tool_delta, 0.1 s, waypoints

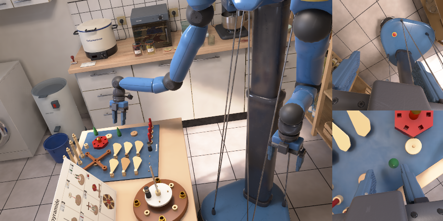R -394 906 1236, -17 93 -34, -90 0 44, 46. L 339 818 746, 0 100 0, -76 0 65, 94. Base. Camera 1008, -8 57 82, 99 14 0

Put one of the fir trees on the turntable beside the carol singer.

R492507499498500505500 L500501500 B500500500
